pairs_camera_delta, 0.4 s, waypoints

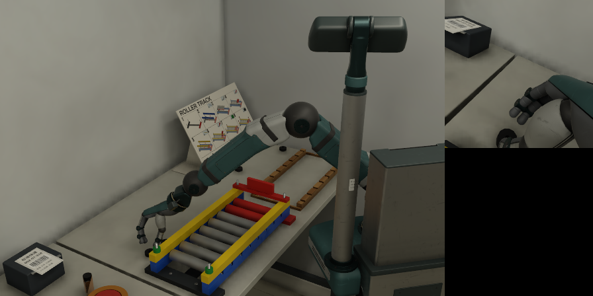R -219 281 1585, -19 98 9, -84 -20 50, 31, tips 15 24 125, 24 70 125, 7 70 125. Base. Camera 955, -2 -91 -41

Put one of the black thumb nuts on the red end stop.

position x=+0 y=+21 z=+9 rotation rx=-0.1 ry=-0.1 rz=-0.1 grip=+10 thumb thumb_x=+0 thumb_y=-5 thumb_z=+0 index index_x=+0 index_y=+5 index_z=+0 middle middle_x=+0 middle_y=+5 middle_z=+0 | base forward=+0 left=+0 turn_left=+0.0
